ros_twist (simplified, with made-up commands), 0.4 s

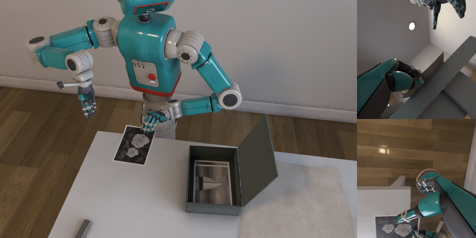R 320 -96 75, 55 54 -64, -38 -52 -77, 63, tips 10 -7 82, 14 68 83, 2 69 83, -8 69 81, -19 68 68. L 273 64 8, 91 -23 -35, -33 13 -94, 0, tips 10 -25 83, 14 -34 83, 1 -32 84, -9 -29 81, -18 -32 73. Camera 872 388 728, -67 -23 -71, -32 95 0

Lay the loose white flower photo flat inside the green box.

right_twist: {linear: {x: 0.000, y: 0.000, z: 0.000}, angular: {x: 0.00, y: 0.00, z: 0.00}}
right_gripper: {position: 0.063}
right_thumb: {thumb_x: 0.000, thumb_y: 0.000, thumb_z: 0.000}
right_index: {index_x: 0.000, index_y: 0.000, index_z: 0.000}
right_middle: {middle_x: 0.000, middle_y: 0.000, middle_z: 0.000}
right_ring: {ring_x: 0.000, ring_y: 0.000, ring_z: 0.000}
right_little: {little_x: 0.000, little_y: 0.000, little_z: 0.000}
left_twist: {linear: {x: 0.026, y: 0.024, z: 0.052}, angular: {x: 0.00, y: 0.00, z: 0.00}}
left_gripper: {position: 0.000}
left_thumb: {thumb_x: -0.002, thumb_y: -0.005, thumb_z: -0.002}
left_index: {index_x: 0.001, index_y: 0.005, index_z: -0.002}
left_middle: {middle_x: 0.000, middle_y: 0.000, middle_z: 0.000}
left_ring: {ring_x: 0.000, ring_y: 0.000, ring_z: 0.000}
left_little: {little_x: 0.000, little_y: 0.000, little_z: 0.000}
